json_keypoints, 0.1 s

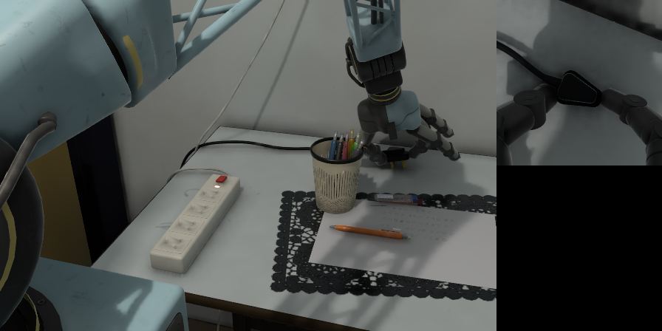R 993 -187 36, 44 -14 -89, 20 -95 25, 42, tips 0 -34 176, 30 106 171, 0 31 177, -30 106 171. Camera -111 -277 597, 82 31 -47, 33 -94 -4
{"arm": {"points": [940.9, -170.4, 142.6, 987.2, -158.0, 28.4, 999.2, -216.4, 43.5], "thumb": [0.0, -33.8, 175.5], "index": [30.3, 105.6, 170.9], "middle": [0.0, 31.1, 177.4], "ring": [-30.3, 105.6, 171.0]}}

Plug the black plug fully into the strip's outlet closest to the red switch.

{"arm": {"points": [939.3, -168.9, 152.3, 987.1, -163.6, 39.9, 996.2, -207.9, 51.4], "thumb": [0.0, -16.6, 171.2], "index": [30.3, 97.6, 175.0], "middle": [0.0, 5.0, 169.4], "ring": [-30.3, 97.6, 175.0]}}
